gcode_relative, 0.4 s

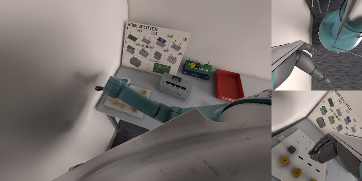R 430 -121 938, 0 0 -100, 71 -71 0, 11, tips 15 32 124, 21 58 125, 5 58 125. L -22 257 644, -71 0 -70, -70 3 71, 96, tips 15 12 123, 21 -106 124, 4 -106 125. Base. Head -26 57. Camera 95 -30 1480, 49 -23 -84, -43 -90 0

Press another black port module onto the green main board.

T1 G91 G1 X-6.1 Y-80.0 Z39.5 A0.0 B0.0 C0.0 S0.0
